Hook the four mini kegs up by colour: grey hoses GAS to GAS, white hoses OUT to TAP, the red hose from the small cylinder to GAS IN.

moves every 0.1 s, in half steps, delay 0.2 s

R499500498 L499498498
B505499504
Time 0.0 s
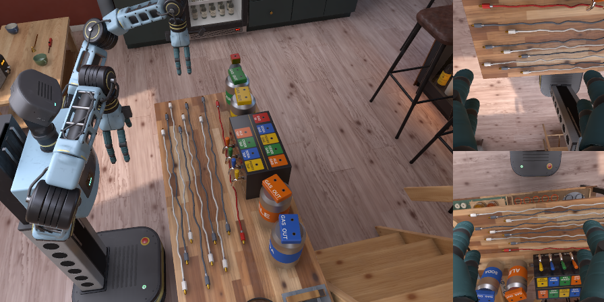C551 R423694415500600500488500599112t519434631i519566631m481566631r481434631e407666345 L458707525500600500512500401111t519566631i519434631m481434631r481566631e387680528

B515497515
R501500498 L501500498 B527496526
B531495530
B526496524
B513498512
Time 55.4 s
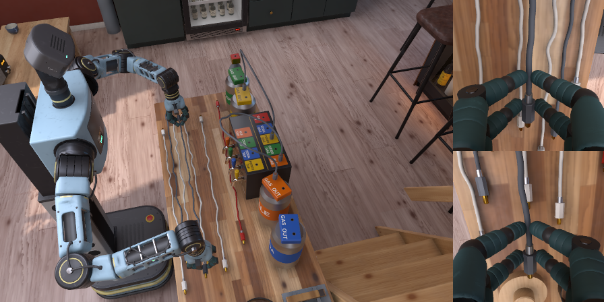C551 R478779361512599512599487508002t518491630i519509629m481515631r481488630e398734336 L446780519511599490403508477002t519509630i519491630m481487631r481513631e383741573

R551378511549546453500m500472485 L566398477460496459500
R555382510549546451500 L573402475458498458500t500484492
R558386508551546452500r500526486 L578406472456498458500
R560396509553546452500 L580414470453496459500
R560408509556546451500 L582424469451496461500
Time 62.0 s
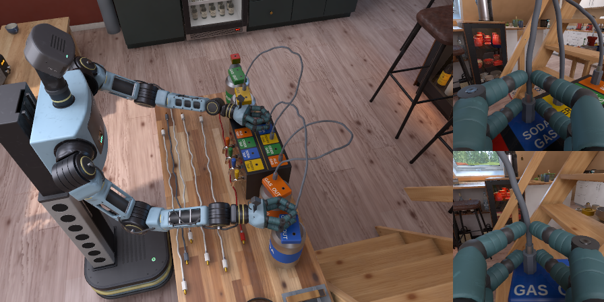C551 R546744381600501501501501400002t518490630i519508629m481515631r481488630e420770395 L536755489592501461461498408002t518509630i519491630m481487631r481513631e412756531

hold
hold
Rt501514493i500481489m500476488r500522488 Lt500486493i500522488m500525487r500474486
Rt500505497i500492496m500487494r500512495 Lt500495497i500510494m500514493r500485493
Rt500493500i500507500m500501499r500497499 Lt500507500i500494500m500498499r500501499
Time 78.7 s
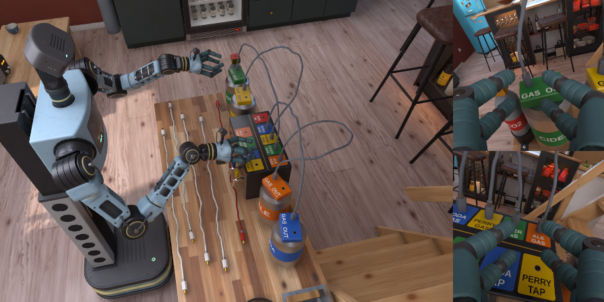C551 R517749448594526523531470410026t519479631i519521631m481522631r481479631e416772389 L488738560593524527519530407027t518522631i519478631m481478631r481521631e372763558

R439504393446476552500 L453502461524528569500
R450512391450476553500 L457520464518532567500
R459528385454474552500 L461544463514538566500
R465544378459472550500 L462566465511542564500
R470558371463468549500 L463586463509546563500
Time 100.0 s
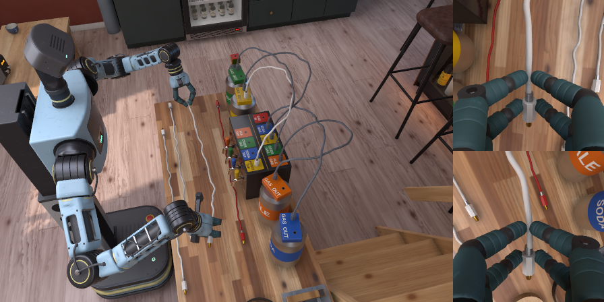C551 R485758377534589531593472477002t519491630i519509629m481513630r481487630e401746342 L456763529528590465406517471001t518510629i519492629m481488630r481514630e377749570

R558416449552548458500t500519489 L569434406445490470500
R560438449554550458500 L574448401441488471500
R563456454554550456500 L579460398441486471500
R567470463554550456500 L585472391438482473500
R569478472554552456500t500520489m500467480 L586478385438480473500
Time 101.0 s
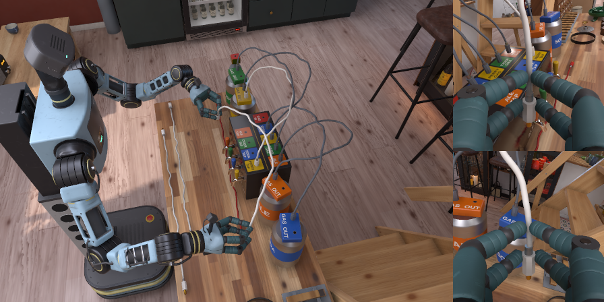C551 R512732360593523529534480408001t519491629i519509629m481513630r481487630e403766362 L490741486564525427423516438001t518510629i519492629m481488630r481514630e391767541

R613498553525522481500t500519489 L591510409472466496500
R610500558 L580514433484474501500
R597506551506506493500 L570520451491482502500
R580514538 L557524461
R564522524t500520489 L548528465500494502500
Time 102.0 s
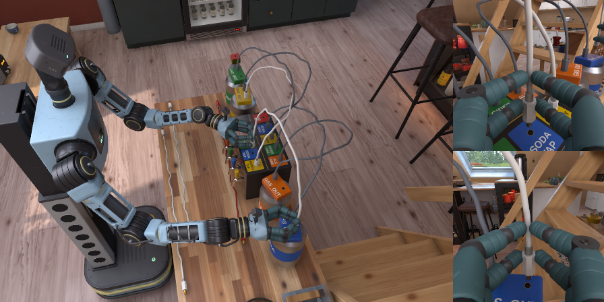C551 R546736370599500511511499401001t519491629i519509629m481513630r481487630e423766382 L520747459583502444444500417001t518510629i519492629m481488630r481514630e403766510

Li500533476
Lt500477487
hold
Rt500520489
hold
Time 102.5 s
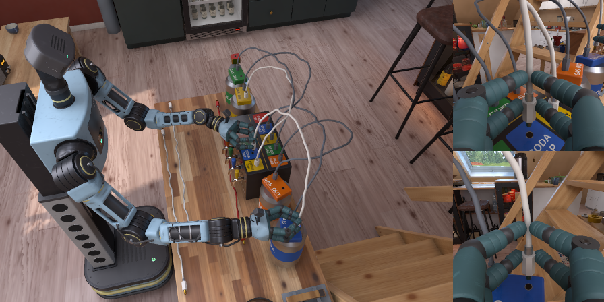C551 R547737370599500511511499401001t519491629i519509629m481513630r481487630e424766383 L521747458583502444444500417001t518510629i519492629m481488630r481514630e404765510

R497496503
Lm500537475r500462474
R497496503
Rt500519489 Lt500478487
hold
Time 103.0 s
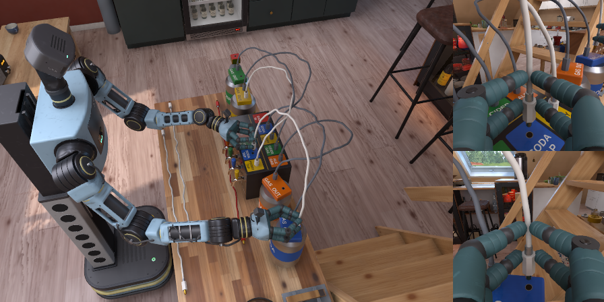C551 R547736370599500511511499401001t519491629i519509629m481513630r481487630e424766383 L521747458583502444444500417001t518510629i519492629m481488630r481514630e404765510

hold
hold
Rt500520489 Lm500537474
hold
hold
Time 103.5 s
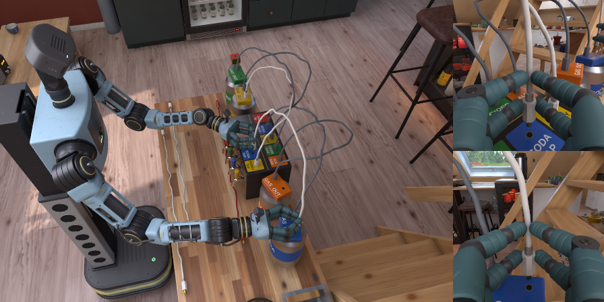C551 R547736370599500511511499401001t519491629i519509629m481513630r481487630e424766383 L521747458583502444444500417001t518510629i519492629m481488630r481514630e404765510

R496504501 L496506501
R496510501 L493514503
R496516501t500519489 L493520503
R496520501 L496522501
R498526502 L498526502
R502534502 L502532500
R506542501500500502500t500520489 L504538499502500502500
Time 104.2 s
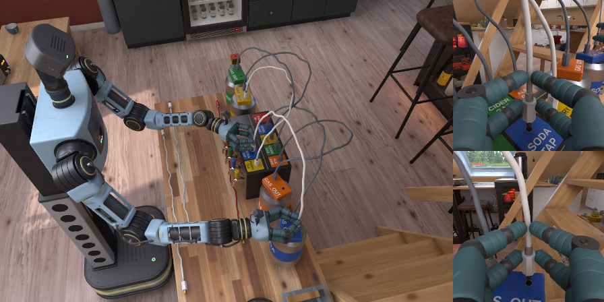C551 R547739370599500511511499401001t519491629i519509629m481513630r481487630e423767383 L520750458583502444444500417002t518510629i519492629m481488630r481514630e403766510

R510546500499500504500 L509544498
R515550499499500506500 L513544497503500505500
R516550499500500508500 L517546497
L517540497
Rt500519489 L515536497
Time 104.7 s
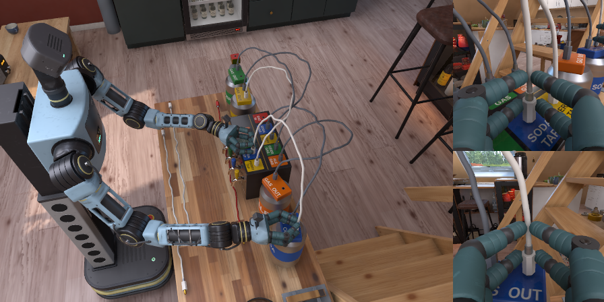C551 R547743370599499510510499401001t519491629i519509629m481513630r481487630e422766382 L520755458583501444444500417002t518510629i519492629m481488630r481514630e404765512

R510524500499498504500 L511524498501500504500t500477487r500461474
R504510501500498502500m500468480 L504512501502500502500
R498500502m500467480 L500502502502500500500
R493492503500500500500 L495496503
R493490503 L495494503500500500500m500537475
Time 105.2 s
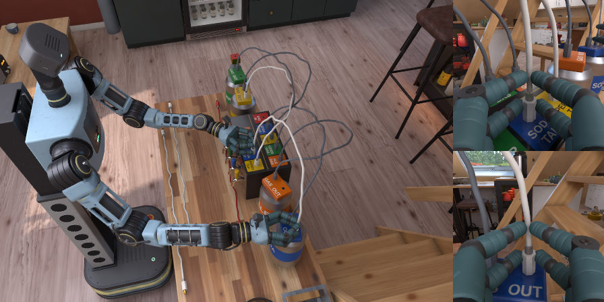C551 R547744370599500511511499401001t519491629i519509629m481513630r481487630e423766381 L520755458583501444444500417001t518510629i519492629m481488630r481514630e404765512

Lt500478487
hold
Lm500536475
hold
hold
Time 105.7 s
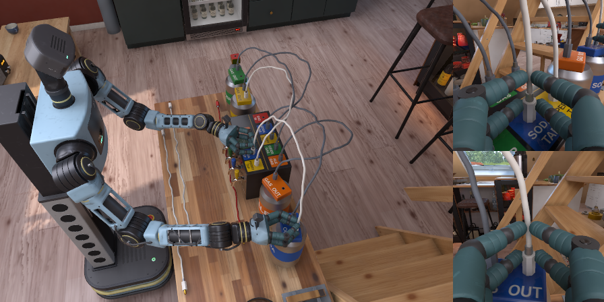C551 R547744370599500511511499401001t519491629i519509629m481513630r481487630e421768382 L520755458583502444444500417002t518510629i519492629m481488630r481514631e402767512

Rt500517491i500474484m500470483r500530483 Lt500480489i500530480m500533479r500465478
R493492503t500506496i500488493m500484492r500516492 Lt500492496i500515492m500518491r500480490
Rt500493500i500506500m500501499r500498499 Lt500506501i500495500m500498499r500500499
Rt500488502i500513502m500508501r500492501 L494496501t500512502i500487502m500491501r500507501
Rt500487502i500515502m500509501r500491501 Lt500513502i500485502m500490501r500507500
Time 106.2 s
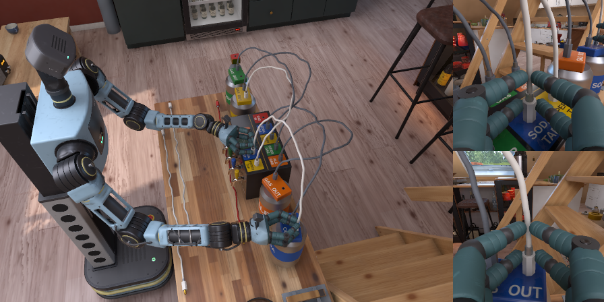C551 R547744370599500511511499401002t519490629i519508629m481514630r481486630e421768382 L520755458583502444444500417002t518510629i519492629m481488630r481515631e402767512

Rt500493502i500510502m500508501 L496498501t500508501i500489501m500491501r500507500
Ri500504500m500503500r500497500 Lt500502500i500496500m500496500r500503500
Lm500499500
R494498501m500499500 L493498505r500499500
R482492500 L486492509
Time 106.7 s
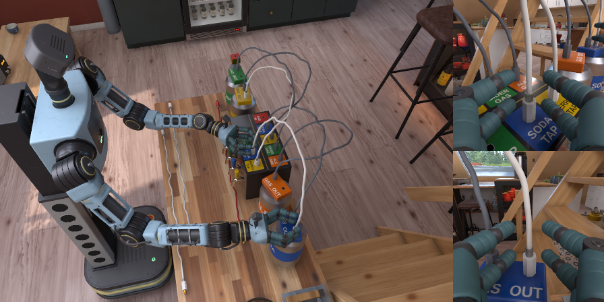C551 R546743370599500511511499401028t519478631i519522631m481522631r481478631e421768382 L520755458583502444444500417028t518522631i519478631m481478631r481523631e402766512

R462486498498498502500 L469488522502502500500
R438480495495496505500 L447480536504506501500
R413478494485488513500 L424476549509514504500
R391482495474480525500 L400474558516524510500
R378486498461470537500 L378478562524532513500
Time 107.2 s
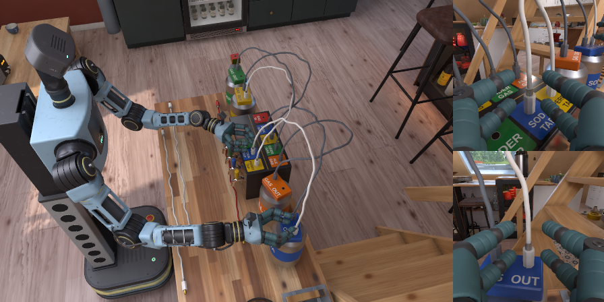C551 R540741370599502512512498401027t519478632i519522631m481522631r481478631e418769382 L515753462582503443443501418027t518522631i519478631m481478631r481522631e399769513

R371490503455464546500 L364480563531538517500
R367492508453458549500 L355484565535540518500
R368494515453456549500 L355484567537538516500
R371494520453454549500 L357486574539536517500
R378494523455452548500 L364488579543534517500
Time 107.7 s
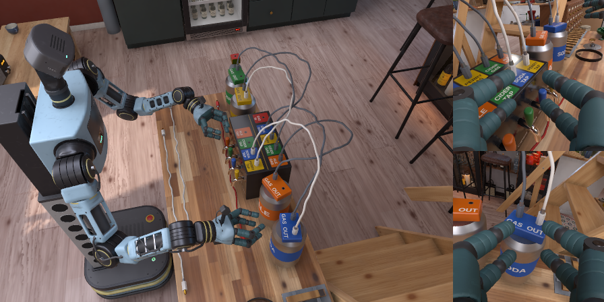C551 R516740370591532528535478409027t519478632i519522631m481522631r481478631e405768366 L490749474567522429426508433027t518522631i519478631m481478631r481522631e389772531

R388498525457452548500 L377494586545532518500
R400504528458452544500 L394502596547530518500
R411516532460454543500 L406512607547526518500
R418532538463454539500 L416526617547522518500
R423550543466456536500e491462467 L418538626545516518500
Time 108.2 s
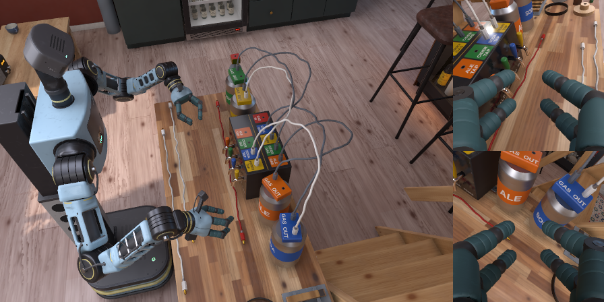C551 R492741374564567537569470434027t519478632i519522631m481522631r481478631e401757351 L465749491547551428413516454027t518522631i519478631m481478631r481522631e381765553

R425562545469458530500e480464469 L423550631543514519500
R428574548471458529500e479470473 L425556633543512519500
R432580549472458527500 L428564634543510519500
R436586550472458525500 L432568635545508520500e429456536
R440590551471458522500 L435572633546506522500
